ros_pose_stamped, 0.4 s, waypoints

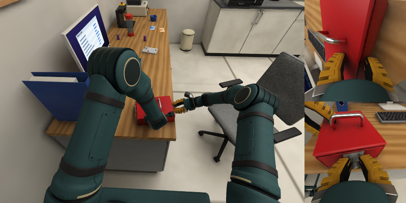R 639 -117 40, 6 87 -49, 99 2 15, 18. L 549 16 61, 64 10 -76, -75 -13 -65, 44. Camera 87 3 711, 66 3 -75, 4 -100 0
right_pose: {position: {x: 0.6393, y: -0.1173, z: 0.0403}, orientation: {x: -0.575, y: -0.644, z: -0.398, w: 0.311}}
right_gripper: {position: 0.0184}
left_pose: {position: {x: 0.5494, y: 0.0162, z: 0.0608}, orientation: {x: -0.716, y: 0.607, z: -0.225, w: 0.263}}
left_gripper: {position: 0.0436}

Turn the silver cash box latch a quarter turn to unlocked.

right_pose: {position: {x: 0.6417, y: -0.1150, z: 0.0374}, orientation: {x: -0.635, y: -0.600, z: -0.292, w: 0.390}}
right_gripper: {position: 0.0135}
left_pose: {position: {x: 0.5505, y: 0.0174, z: 0.0556}, orientation: {x: -0.717, y: 0.609, z: -0.220, w: 0.258}}
left_gripper: {position: 0.0391}
